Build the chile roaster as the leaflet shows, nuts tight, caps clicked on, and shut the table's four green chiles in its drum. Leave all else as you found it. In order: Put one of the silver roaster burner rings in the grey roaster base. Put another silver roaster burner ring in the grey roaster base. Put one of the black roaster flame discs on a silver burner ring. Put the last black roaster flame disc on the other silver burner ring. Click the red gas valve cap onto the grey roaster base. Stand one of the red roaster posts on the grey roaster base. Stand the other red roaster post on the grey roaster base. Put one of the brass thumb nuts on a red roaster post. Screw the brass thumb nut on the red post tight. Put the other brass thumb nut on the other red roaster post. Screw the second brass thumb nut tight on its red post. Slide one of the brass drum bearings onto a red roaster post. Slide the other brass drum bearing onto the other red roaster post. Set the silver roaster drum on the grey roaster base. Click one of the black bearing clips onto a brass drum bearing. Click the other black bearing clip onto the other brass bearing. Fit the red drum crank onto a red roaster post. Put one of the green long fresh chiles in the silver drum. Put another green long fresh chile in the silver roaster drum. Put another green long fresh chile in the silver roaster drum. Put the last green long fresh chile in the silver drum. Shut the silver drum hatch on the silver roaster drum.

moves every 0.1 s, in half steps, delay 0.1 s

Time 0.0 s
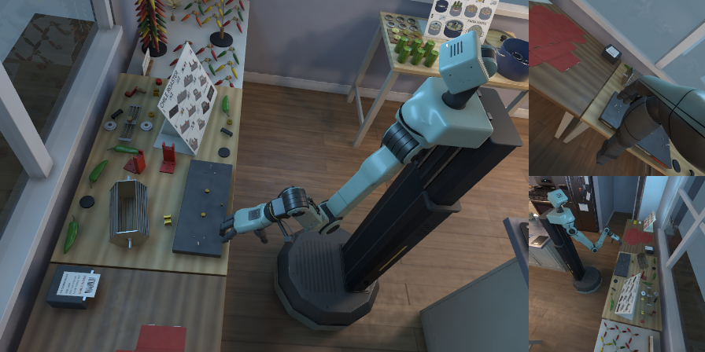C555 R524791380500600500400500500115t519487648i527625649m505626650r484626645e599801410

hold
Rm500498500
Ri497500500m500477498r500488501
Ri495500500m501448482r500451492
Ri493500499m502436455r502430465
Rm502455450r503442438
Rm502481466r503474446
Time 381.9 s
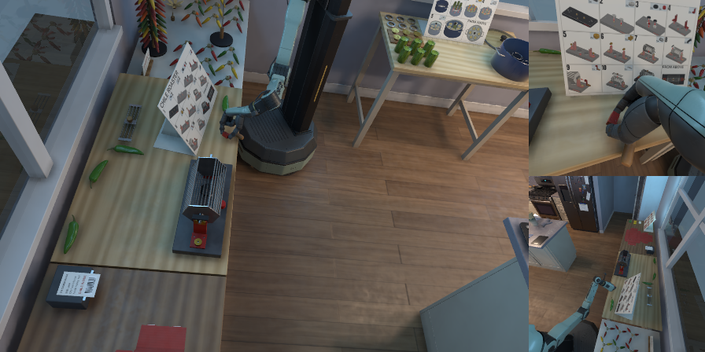C555 R504833530473586458416500555012t521533649i521576651m509553578r486551570e564814619

R502520504
R500506502
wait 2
R500500500t500505499i500495498
R500498500t500502500i500498500
Rt500499500i500501500
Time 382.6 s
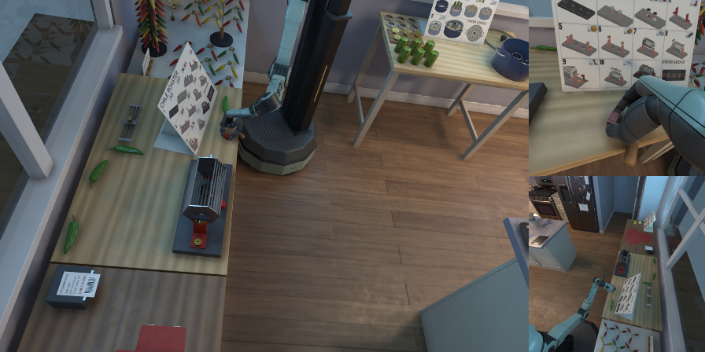C555 R504836531473587458416500555012t521533649i521576650m509553578r486551570e564816622

R500498498
Rt500499500i500501500
Rt500499500i500501500
Rt500497500i500503500
Rt500494500i499507500m500500502r500499503
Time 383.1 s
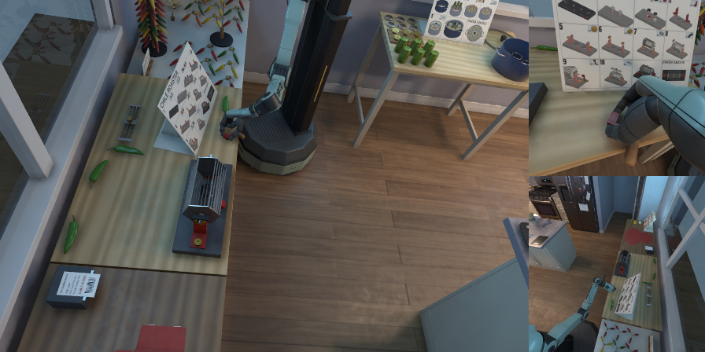C555 R504836531473587458416500555015t521532649i521578651m509553578r486551570e564815621

Rt499492500i499509500m500498505r500498506
Ri499507499m499500507r500499506
Rt499498499m499500507r500499506
Rt499500500m500501506r500499504
R502496500t499501500m500500503r500499503
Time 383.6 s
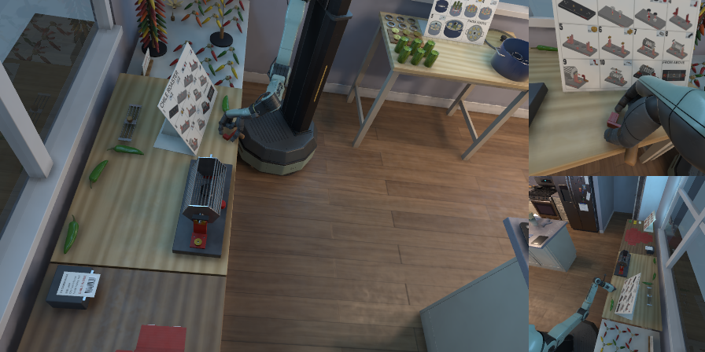C555 R504836531473587458416500555028t520524649i520588650m508552586r486549577e564815621

R502476500i500499500m500500502
R502454502498500502500
R512450518494504503500
R525460531491508507500
R520486522491508507500
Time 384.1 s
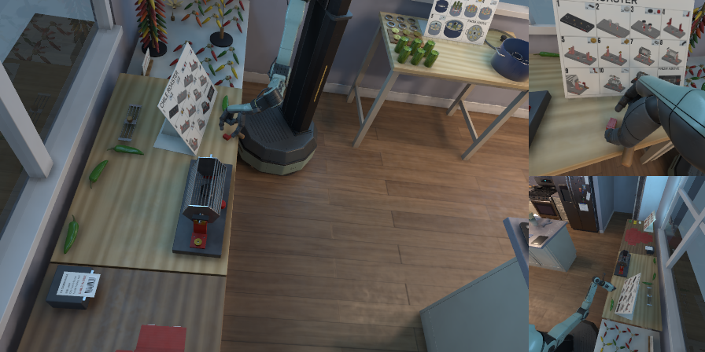C555 R505828533471585456417501556027t519524649i520588650m508552589r486548579e565815621

R507510509493504505500
R500514500
hold
hold
R502500500
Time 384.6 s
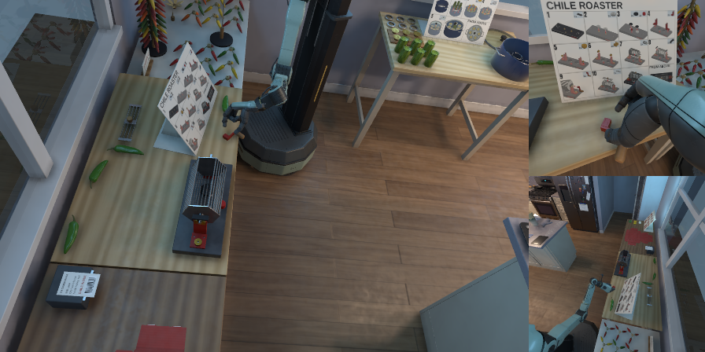C555 R508828535467582453419500558027t519524649i520588650m508552589r486548579e567818625

hold
hold
hold
R495514495500502500500
R487526488500504500500
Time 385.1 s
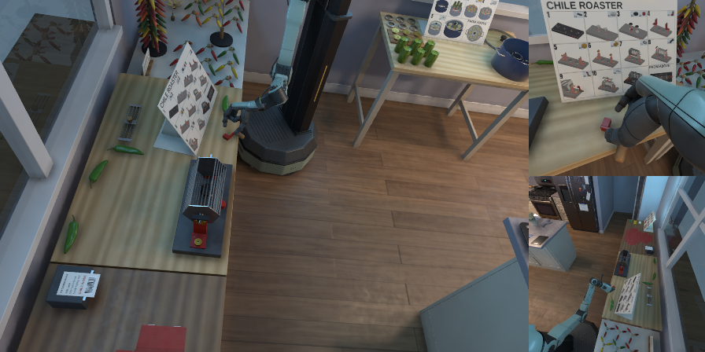C555 R508828535466582453419500558027t519524649i520588650m508552589r486548579e567818624

R486532484
R488530484
R489526487
R491520489
R495512493500500500500
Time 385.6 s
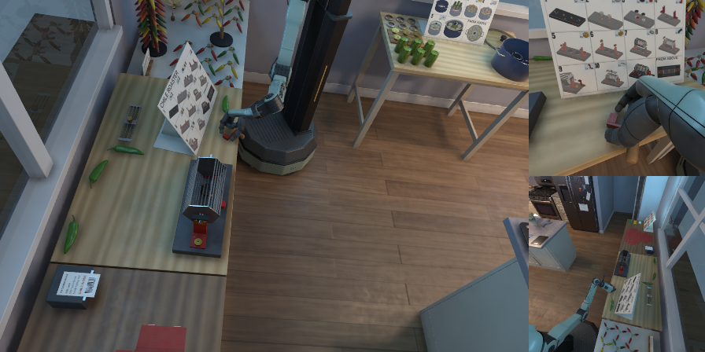C555 R504836531466582454420500560027t519524649i520588650m508552589r486548579e566817623

hold
hold
R498504500t500501500
Rt500505500i500496500
hold
Rt499505500i500496500
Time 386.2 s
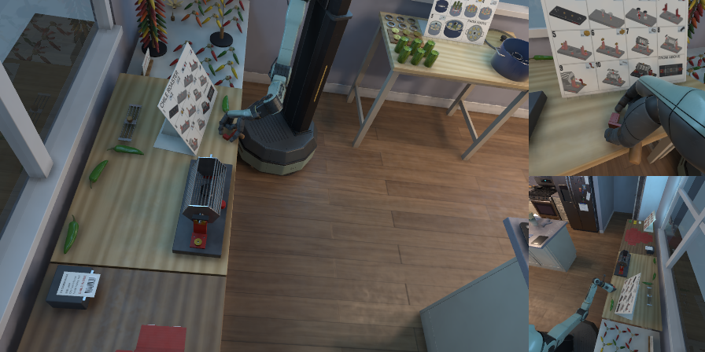C555 R504836531466582454420500560025t520525649i520587650m508552589r486548579e566816622

Rt499505500i500496500
Ri500496500
Rt498505500i500496500
Rt498505500i500495500
Rt498506499i500495500
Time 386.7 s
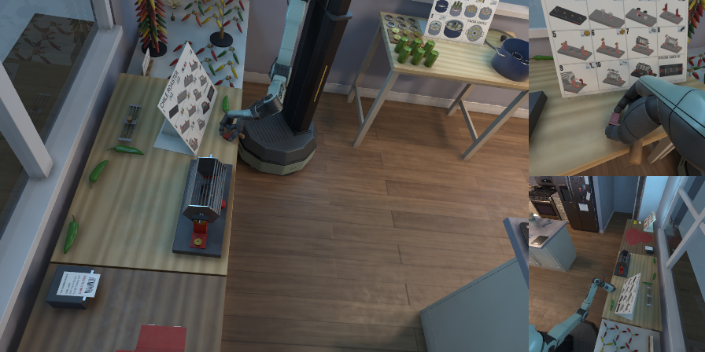C555 R504836530466582454420500560017t521531649i520582650m508552589r486548579e566816622

Rt498507499i500495500
Rt498502499i500499500
Rt499505499i501496499m500500499r500500499
R500500502t499507498i501494498m500500496r500500496
R500484502
R500464500m500500496r500500496
